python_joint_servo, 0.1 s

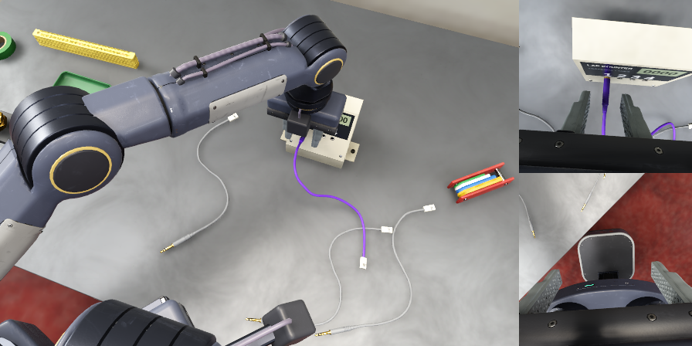R joints -50 21 -11 86 -12 86 41, 377 -18 319, 0 0 -100, 0 -100 0, 110. L joints 0 65 -8 36 -14 79 38, 675 253 90, 0 1 -100, 62 -78 0, 37. Torso joints 536. Camera 437 -50 787, 18 37 -91, 86 -51 -4
right.servo_j([-0.868, 0.367, -0.196, 1.505, -0.202, 1.500, 0.714])
right.gripper.move(0.110)
left.servo_j([-0.008, 1.128, -0.135, 0.625, -0.238, 1.376, 0.667])
left.gripper.move(0.037)
torso.move(0.536)

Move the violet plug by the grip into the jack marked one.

left.servo_j([-0.030, 1.085, -0.137, 0.629, -0.237, 1.421, 0.673])
left.gripper.move(0.049)
